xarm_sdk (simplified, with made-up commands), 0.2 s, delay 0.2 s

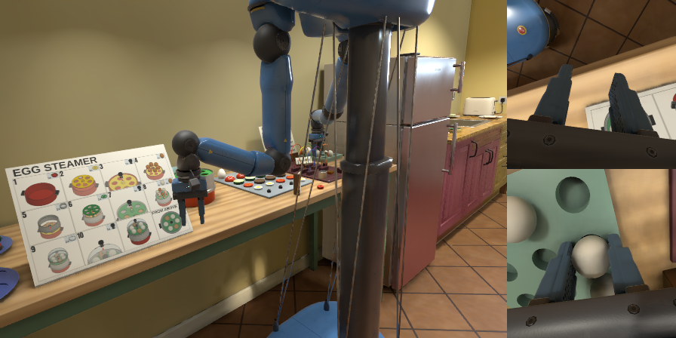R 541 -566 42, 0 1 -100, 11 99 1, 36. L 121 514 82, 0 1 -100, 50 86 1, 41. Base. Camera -658 915 446, 75 -61 -25, -64 -77 -5
right.set_servo_cartesian([541.3, -566.2, 42.2, 179.7, -0.1, 173.9])
right.set_gripper_position(327)
left.set_servo_cartesian([121.1, 514.1, 81.9, 179.5, -0.1, 149.8])
left.set_gripper_position(374)
base.move(0.0, 0.0, 0.0)

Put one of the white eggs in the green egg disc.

right.set_servo_cartesian([527.3, -533.5, 108.7, 179.7, 0.0, 171.2])
right.set_gripper_position(301)
left.set_servo_cartesian([121.0, 514.2, 81.9, 179.5, 0.0, 149.8])
